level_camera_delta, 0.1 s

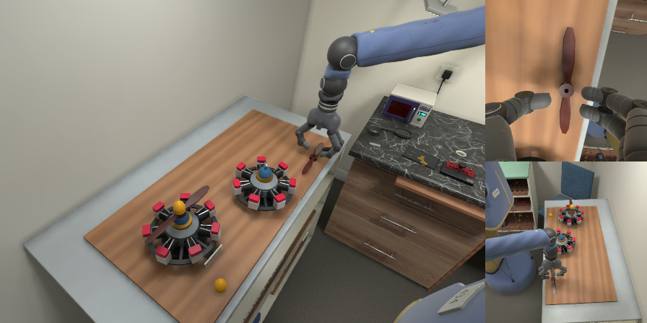R 291 620 767, 0 100 -1, 85 -1 -52, 43, tips 0 -34 159, 15 31 160, -15 32 160. Base. Camera 672, 3 66 75, 100 -4 0

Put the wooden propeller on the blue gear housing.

R501509501501499500499t500501500i500500500m500500500 B500500500
